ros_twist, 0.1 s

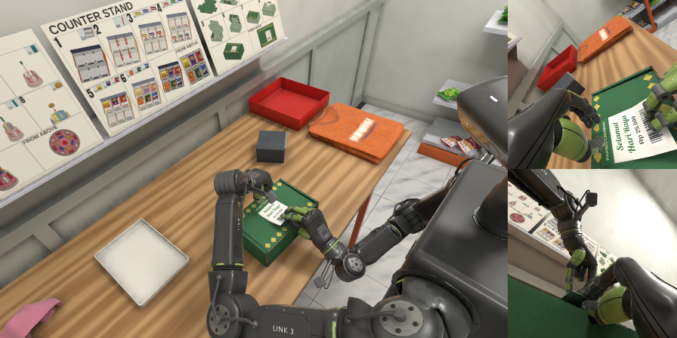R 421 25 98, 96 2 -28, 28 -11 95, 0, tips 15 39 124, 24 49 125, 6 51 126, -10 43 56, -22 42 51. L 515 24 117, 3 -14 -99, -26 95 -14, 20, tips 15 -29 125, 23 -64 125, 6 -64 125, -10 -41 66, -21 -39 60. Base. Camera 94 445 816, 53 -49 -70, -72 -69 -6

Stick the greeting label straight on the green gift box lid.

right_twist: {linear: {x: 0.000, y: 0.000, z: 0.000}, angular: {x: 0.00, y: 0.00, z: 0.00}}
right_gripper: {position: 0.000}
right_thumb: {thumb_x: 0.000, thumb_y: 0.000, thumb_z: 0.000}
right_index: {index_x: 0.000, index_y: 0.000, index_z: 0.000}
right_middle: {middle_x: -0.003, middle_y: 0.013, middle_z: 0.003}
right_ring: {ring_x: 0.000, ring_y: 0.000, ring_z: 0.000}
right_little: {little_x: 0.000, little_y: 0.000, little_z: 0.000}
left_twist: {linear: {x: -0.002, y: -0.017, z: -0.074}, angular: {x: 0.00, y: 0.00, z: 0.00}}
left_gripper: {position: 0.020}
left_thumb: {thumb_x: 0.000, thumb_y: 0.000, thumb_z: 0.000}
left_index: {index_x: 0.000, index_y: 0.000, index_z: 0.000}
left_middle: {middle_x: 0.000, middle_y: 0.000, middle_z: 0.000}
left_ring: {ring_x: 0.000, ring_y: 0.000, ring_z: 0.000}
left_little: {little_x: 0.000, little_y: 0.000, little_z: 0.000}
cmd_vel: {linear: {x: 0.000, y: 0.000}, angular: {z: 0.00}}
